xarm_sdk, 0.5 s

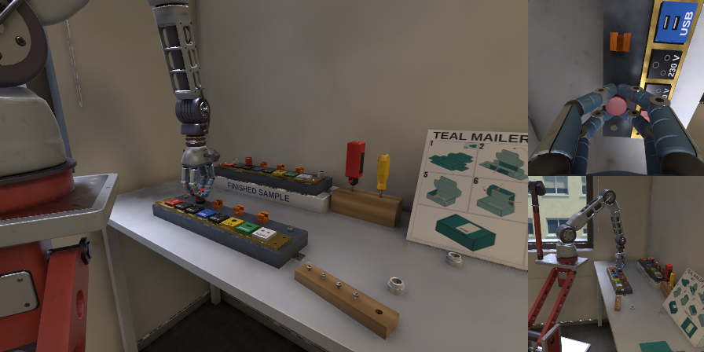R 569 -318 70, 1 -1 -100, -55 83 -1, 0, tips 20 -5 145, 18 8 145, -18 8 145, -18 -8 145. Camera -221 -188 324, 88 -39 -25, -41 -91 -1
arm.set_servo_cartesian([568.7, -318.1, 70.1, -179.5, 0.1, -146.5])
arm.set_gripper_position(0)
arm.move_thumb(19.6, -4.6, 144.9)
arm.move_index(18.4, 8.0, 145.2)
arm.move_middle(-18.4, 7.5, 144.9)
arm.move_ring(-18.4, -8.0, 145.4)

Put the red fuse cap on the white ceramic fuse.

arm.set_servo_cartesian([567.4, -317.2, 70.0, -179.9, 0.2, -181.5])
arm.move_thumb(18.6, 5.4, 139.9)
arm.move_index(18.4, -8.0, 137.2)
arm.move_middle(-18.4, -7.4, 137.8)
arm.move_ring(-18.4, 8.1, 137.3)
